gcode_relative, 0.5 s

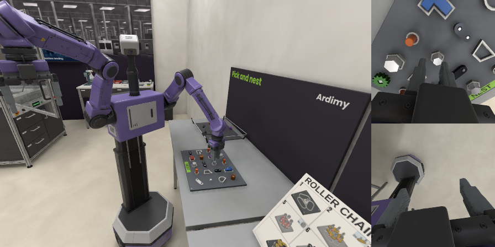R 350 -473 1368, 0 0 -100, 0 -100 0, 94. L 523 232 937, 0 0 -100, -10 -99 0, 27. Base. Camera 996 -501 1515, -65 65 -39, 70 71 1

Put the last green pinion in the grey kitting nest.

T2 G91 G1 X-62.8 Y118.4 Z9.6 A0.1 B0.1 C0.0 S51.0
